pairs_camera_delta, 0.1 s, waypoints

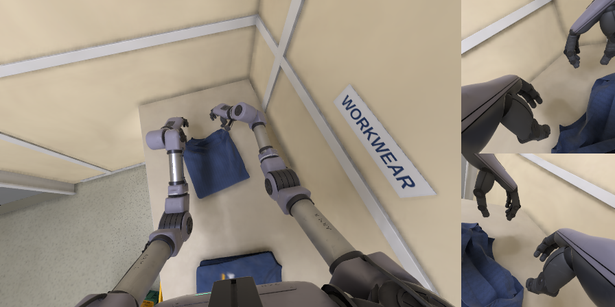R -66 -168 810, -19 30 93, -72 -69 8, 43, tips 15 18 125, 23 76 126, 5 76 125, -13 76 122, -34 76 109. L -234 -117 790, 10 20 98, -2 98 -20, 43, tips 15 -18 124, 23 -76 125, 5 -76 125, -13 -76 122, -34 -76 110. Base. Camera 802, 0 -36 -93

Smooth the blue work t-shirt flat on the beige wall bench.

R: position x=+0 y=+0 z=+0 rotation rx=+0.4 ry=+0.2 rz=+0.2 grip=-1 thumb thumb_x=+0 thumb_y=+0 thumb_z=+0 index index_x=+0 index_y=-1 index_z=+0 middle middle_x=+0 middle_y=+0 middle_z=+0 ring ring_x=+0 ring_y=-1 ring_z=+0 little little_x=+0 little_y=+0 little_z=+0 | L: position x=+0 y=+0 z=+0 grip=-1 thumb thumb_x=+0 thumb_y=+0 thumb_z=+0 index index_x=+0 index_y=+1 index_z=+0 middle middle_x=+0 middle_y=+0 middle_z=+0 ring ring_x=+0 ring_y=+0 ring_z=+0 little little_x=+0 little_y=+0 little_z=+0 | base forward=-2 left=-1 turn_left=+0.0
